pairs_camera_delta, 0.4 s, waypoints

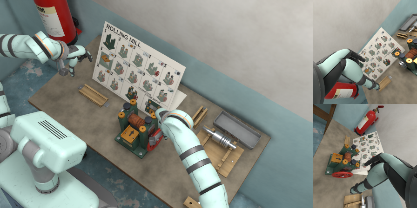R 17 75 1146, 1 51 86, -33 -81 48, 50, tips 13 -4 105, 13 80 106, 5 37 63. L -252 -129 1141, 1 51 86, -65 66 -38, 50, tips 13 4 104, 13 -80 106, 5 -37 63. Base. Camera 1335, -1 -51 -86

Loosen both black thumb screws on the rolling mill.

R: position x=-12 y=-7 z=+18 rotation rx=+0.1 ry=+0.1 rz=+0.0 grip=-24 thumb thumb_x=+0 thumb_y=+18 thumb_z=+0 index index_x=+0 index_y=-15 index_z=-1 middle middle_x=+0 middle_y=+0 middle_z=+0 | L: position x=+28 y=+25 z=+30 rotation rx=+0.1 ry=+12.2 rz=+20.8 grip=-24 thumb thumb_x=+0 thumb_y=-18 thumb_z=+0 index index_x=+0 index_y=+15 index_z=-1 middle middle_x=+0 middle_y=+0 middle_z=+0 | base forward=+0 left=+0 turn_left=+0.0
